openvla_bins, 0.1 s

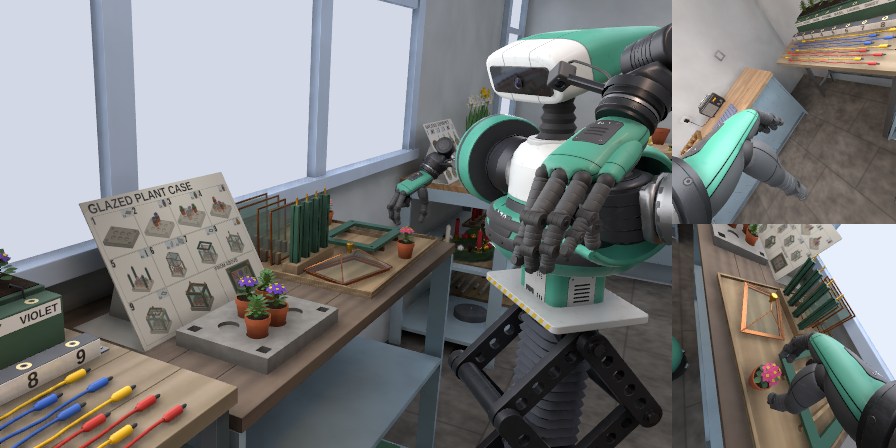R 205 -13 1722, -5 96 26, -94 4 -33, 58, tips 15 10 124, 24 83 125, 6 83 125, -10 40 66, -21 39 59. L 230 24 629, -4 97 26, 81 -12 57, 96, tips 15 12 123, 21 -106 124, 4 -106 125, -13 -107 122, -28 -104 102. Base. Camera 550, 5 -96 -26

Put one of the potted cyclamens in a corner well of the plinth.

127 131 128 128 128 128 156 128 128 128 128 128 128 128 128 128 128 128 128 128 128 128 128 128 128 128 128 128 255 128 128 128 128 128 128 128 128 128 128 128 128 128 128 128 128 128 128
